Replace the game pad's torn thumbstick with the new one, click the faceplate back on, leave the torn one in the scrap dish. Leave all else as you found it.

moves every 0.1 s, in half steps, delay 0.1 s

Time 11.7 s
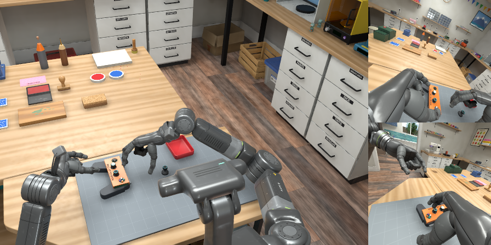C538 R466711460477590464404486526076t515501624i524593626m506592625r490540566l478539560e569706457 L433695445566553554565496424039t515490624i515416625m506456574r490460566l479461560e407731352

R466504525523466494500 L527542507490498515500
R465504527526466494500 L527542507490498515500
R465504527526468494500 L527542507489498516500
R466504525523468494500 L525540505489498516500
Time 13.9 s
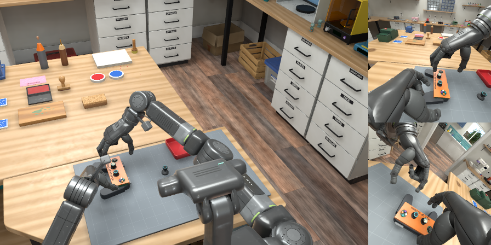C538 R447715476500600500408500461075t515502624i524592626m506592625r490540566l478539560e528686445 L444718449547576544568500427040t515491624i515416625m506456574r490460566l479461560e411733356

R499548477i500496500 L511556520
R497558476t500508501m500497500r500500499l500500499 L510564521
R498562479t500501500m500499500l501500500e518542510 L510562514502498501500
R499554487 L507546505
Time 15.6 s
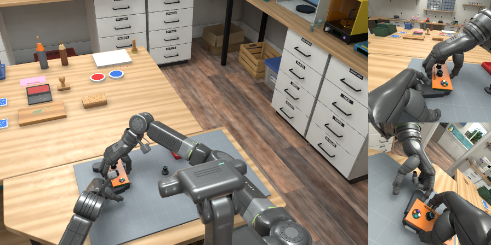C538 R446734471500600500408500461056t515512624i524582626m506582626r490540566l479539560e534700448 L446735452546576546569502427041t515491624i517414625m506456574r490460566l479461560e415742351

R503498499t502531494i499486498m500485496r500500498l500500498 Li497502500
Rt505549484i498477496m499477493r500500497
Rt505552479i498474494m499475491r500500497l500500497
Rt506553479i498472494m499472491r500500497 Li496502500
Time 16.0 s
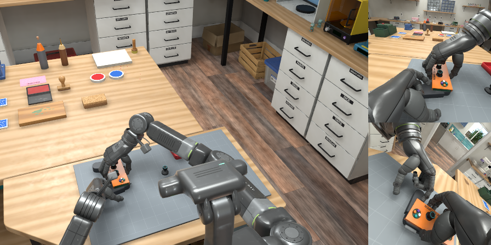C538 R446734472500600500408500460051t515515624i524581625m506581625r490540563l479539557e533700448 L446735453546576546569503427040t515491624i517415625m506456574r490460566l479461560e415743351

Ri498472493r500500497l501500498
Rr500500497l501501498 Li496503500
Rr500500497l501501498
Rt506552478l500500498 Li496503500
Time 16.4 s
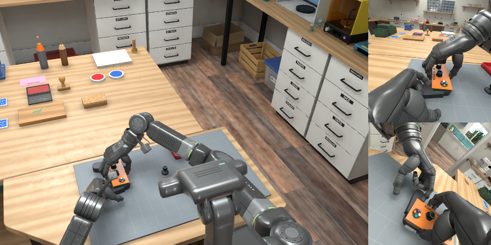C538 R446734471500600500408500460051t515514625i524580625m506581625r490540559l479540554e533700448 L446735453546576547569503427040t515491624i516415625m506456574r490460566l479461560e415743351

Rr500501497l500500498 L502516497
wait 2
Rr499501499l500501499
Li496504500
hold
R499498502r500502499l500501499
hold
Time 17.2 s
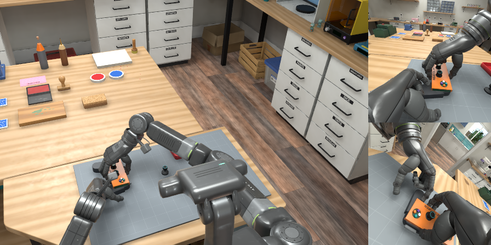C538 R446734471500600500408500460051t515515624i524581625m506581625r490542557l478541552e533700448 L446735453546576547569503427040t515491624i515415626m506456574r490460566l479461560e415743350

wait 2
R502496501
R502494501 Li497505499
R499490502
R499488502
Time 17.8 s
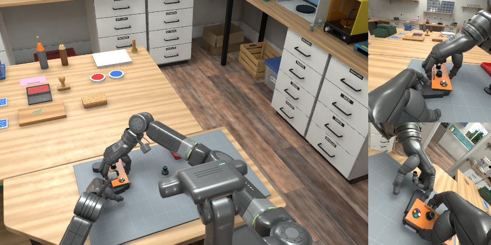C538 R446734472501600500408500460051t516515624i524581625m506581625r490543556l478542551e532699448 L446735453546576547569503427040t515491624i515415625m506456574r490460566l479461560e415743351

R500486500 Li496505500
R500484500
R500482500 Li496506500
R500490500
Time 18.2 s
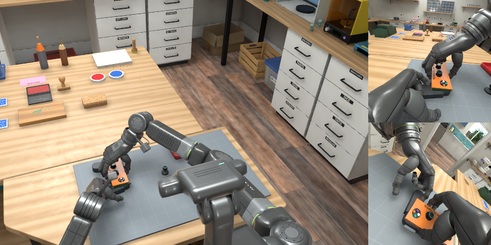C538 R446732472500600500408500460051t516515624i524581625m506581625r490543556l478542551e532698448 L446735453546576547568503427040t515491624i515415625m506456574r490460566l479461560e415743351

hold
R501496498 Li497506500
R503498499
hold
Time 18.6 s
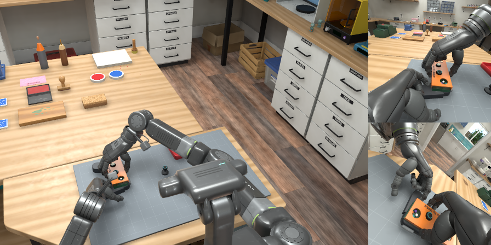C538 R446731472500600500408500460051t516515624i524581625m506581625r490543556l478542551e532698448 L446735453546576547569503427040t515491624i514416625m506456574r490460566l479461560e415743351

hold
hold
Li498505499
L504516498
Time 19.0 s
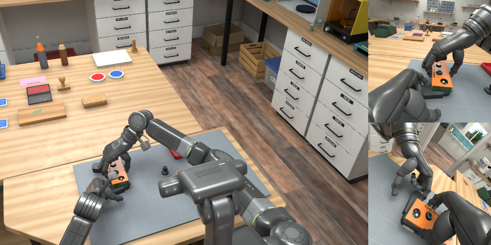C538 R446731472500600500408500460051t516515624i524581625m506581625r490543556l478542551e532698448 L446735453546576547569503427040t515491624i515416625m506456574r490460566l479461560e415743351

R501492498 L503508499
R502486497501498498500 L502500501
R502478497 L496496502i498505500
R502474497t504552478 L492494502
R507466497 L486496500i499502501
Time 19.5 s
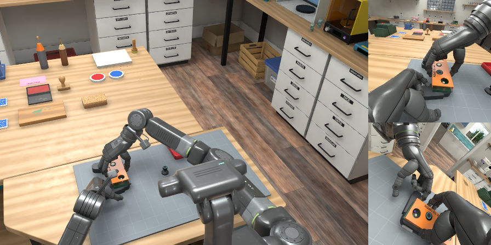C538 R446729472501600500409501459051t516515624i524581625m506581625r490543556l478542551e532696447 L445734453546576545569501427038t515491624i514419625m506456574r490460566l479461560e415742352

R517456497 L480496501i500499501
R542446495496504499500 L475490507500506500500i500497501
R569446492490508500500 L474480516500512500500
R596462491483514500500e598514538 L477466523500518500500i501497500
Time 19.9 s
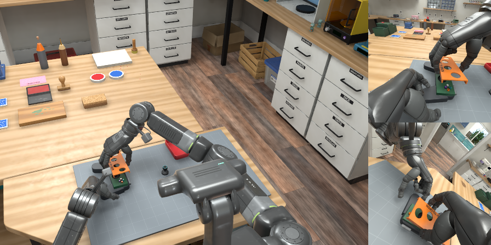C538 R451720471501600499408501461051t514515624i525580625m506581625r490543556l478542551e539694451 L441733454548576543567501426038t515491624i513419626m506456574r490460566l479461560e413739352

R613480488477520499500 L480458530500522500500i502498499
R618488487475522497500 L479452534500524500500
R618490487474522499500 L479452534500526500500
R617490486474522499500 L476450535500526500500i500499500
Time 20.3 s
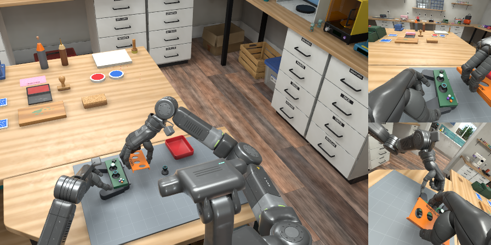C538 R469716469501599487404497471051t514515624i525580625m506581625r490543556l478542551e556698456 L437727459553577536557500418039t515491624i515417625m506456574r490460566l479461560e411733356

R617492486475522497500 L477452533500526500500
R617490486475520497500e611518494 L479454534500526500500
R617490486474520499500 L482460534502526501500
R617490486474522499500 L488470535502526501500
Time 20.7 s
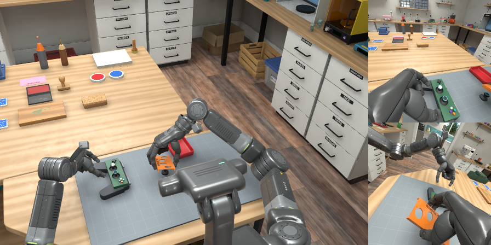C538 R492714466498596471401494487051t514515624i525580625m506581625r490543556l478542551e579704456 L432717466559576526540500408040t515491624i515416625m506456574r490460566l479461560e411724365

R617490486475522497500 L492482536502526501500
R617490486475522497500 L499496533500524500500
R617492486475522497500 L502510533500524500500
R615492485474520499500 L507518529500522500500
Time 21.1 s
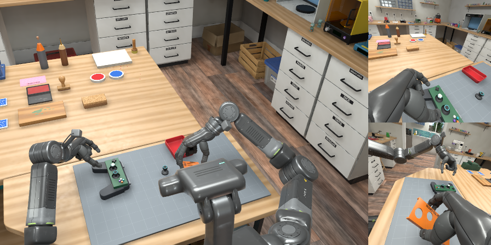C538 R518712462492588454400494505051t514515624i525580625m506581625r490543556l478542551e607707448 L431714474563576513521500402040t515491624i515416625m506456574r490460566l479461560e416714376

R611492480474520499500e602482439 L509520526502520501500
R601492463475522497500 L506520519502514501500
R583494443475522497500 L505514513500510500500
R553498437480516498500
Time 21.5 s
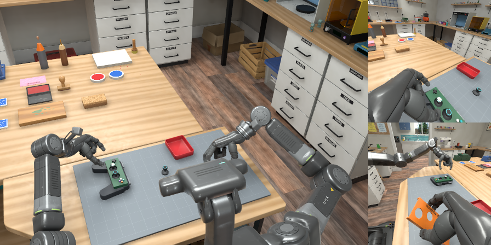C538 R538711458486581442402497519051t514515624i525580625m506581625r490543556l478542551e624703438 L433718479564577506509500400040t515491624i515416625m506456574r490460566l479461560e420711381

R526500448487510498500 L500500500
R507500468494506498500
Rt507552478i496472493m500472491
hold
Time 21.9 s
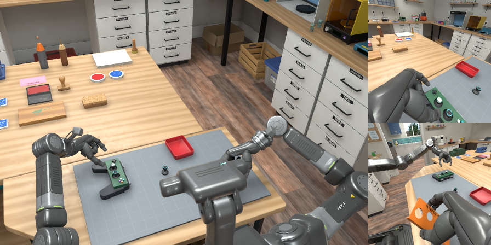C538 R545710448481575436404500528051t514515624i525580625m506581625r490543556l478542551e635698427 L433719479564577504507500400040t515491624i515416625m506456574r490460566l479461560e421710383

hold
hold
hold
hold
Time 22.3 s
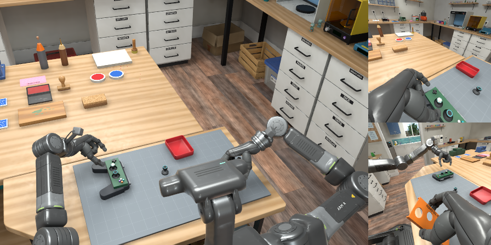C538 R545710448481574436404500528051t516514624i523581625m506580625r490543556l478542551e635698427 L433719480564577504507500400040t515491624i515416625m506456574r490460566l479461560e421710383

R499498494 L497498493
hold
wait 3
Lt500502500i501497501m500500504
Lt500509501i503490501m499496522
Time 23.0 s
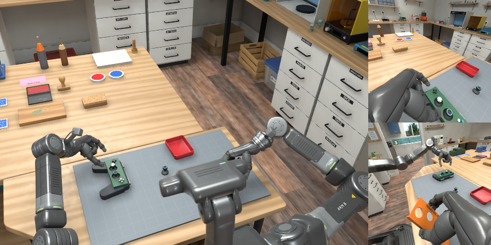C538 R545710447481574436404500528051t516514624i523581625m506580625r490543556l478542551e635697426 L433719479564577504507500400040t515491624i515416625m506456574r490460566l479461560e421710382

Lt500516500i506483500m498473543
Rt504552478m500473491 Lt500518498i506484498m499448544
Li506490498m501445526
Lm502463507
